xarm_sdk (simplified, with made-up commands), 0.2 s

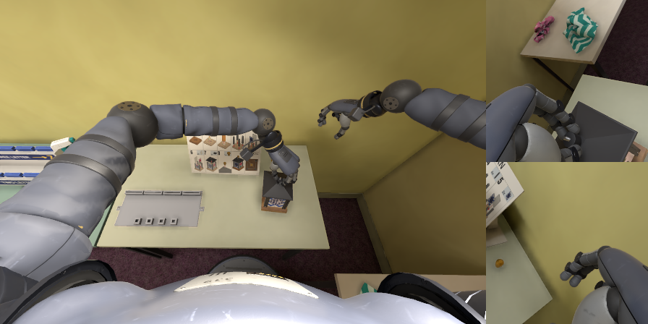R 575 -282 291, 0 0 -100, 87 50 0, 55, tips 15 12 124, 24 82 126, 7 82 125, -10 40 66, -21 39 59. L 421 -116 197, -1 0 -100, 57 82 0, 11, tips 15 -31 124, 24 -57 125, 6 -58 124, -10 -43 56, -22 -42 51. Base. Camera 121 1 757, 55 2 -84, 4 -100 0
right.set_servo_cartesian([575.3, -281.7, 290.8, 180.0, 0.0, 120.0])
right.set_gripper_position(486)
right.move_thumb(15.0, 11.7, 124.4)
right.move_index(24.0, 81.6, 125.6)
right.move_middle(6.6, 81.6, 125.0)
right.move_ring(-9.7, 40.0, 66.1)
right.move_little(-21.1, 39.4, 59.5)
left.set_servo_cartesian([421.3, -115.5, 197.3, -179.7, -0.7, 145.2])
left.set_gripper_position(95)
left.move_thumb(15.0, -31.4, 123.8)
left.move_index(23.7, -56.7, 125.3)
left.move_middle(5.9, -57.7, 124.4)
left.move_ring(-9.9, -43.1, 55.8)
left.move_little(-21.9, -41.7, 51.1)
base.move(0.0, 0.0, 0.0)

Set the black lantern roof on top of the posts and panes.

right.set_servo_cartesian([574.9, -280.7, 291.0, 180.0, 0.0, 120.0])
right.set_gripper_position(488)
right.move_index(24.0, 81.8, 125.6)
right.move_middle(6.6, 81.1, 124.9)
right.move_ring(-9.8, 40.0, 66.2)
right.move_little(-21.7, 39.4, 58.9)
left.set_servo_cartesian([424.8, -121.6, 191.1, -180.0, -0.3, 145.7])
left.set_gripper_position(0)
left.move_thumb(17.0, -49.0, 117.9)
left.move_index(22.1, -46.7, 121.5)
left.move_middle(5.6, -49.9, 120.8)
left.move_ring(-10.0, -43.4, 55.6)
left.move_little(-21.6, -41.8, 51.2)
